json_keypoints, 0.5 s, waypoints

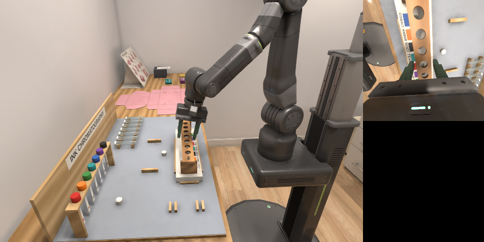R 446 52 102, 19 0 -98, 98 -1 19, 50. Base. Camera 479 782 539, -2 -89 -46, -100 3 -3
{"arm": {"points": [423.1, 51.8, 219.6, 411.5, 51.9, 95.2, 479.9, 51.3, 108.3]}, "base": [0.0, 0.0, 0.000]}

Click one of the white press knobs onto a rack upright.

{"arm": {"points": [435.4, 64.2, 246.8, 425.6, 65.4, 123.0, 488.2, 61.8, 134.4]}, "base": [0.0, -0.2, 0.000]}
